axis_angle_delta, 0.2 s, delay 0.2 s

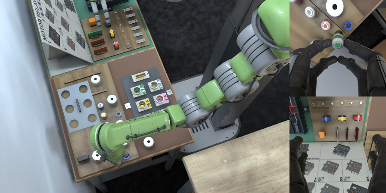R 415 -330 208, 0 0 -100, 0 100 0, 126, tips 18 -74 147, 18 74 147, -18 74 147, -18 -74 147. L 535 231 109, 1 0 -100, -64 77 0, 17, tips 18 16 147, 18 -17 147, -18 -8 144, -18 7 144. Base. Camera 513 488 1261, -13 -35 -93, -94 33 1

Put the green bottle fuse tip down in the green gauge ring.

right position: 0.0 0.0 0.0
left position: -5.9 -8.9 1.4; rotation: -0.11 0.30 -0.95 2.1; gripper: 0.2; thumb: 0.0 -0.7 -0.2; index: 0.0 1.0 -0.3; middle: 0.0 0.1 0.0; ring: 0.0 -0.1 0.0
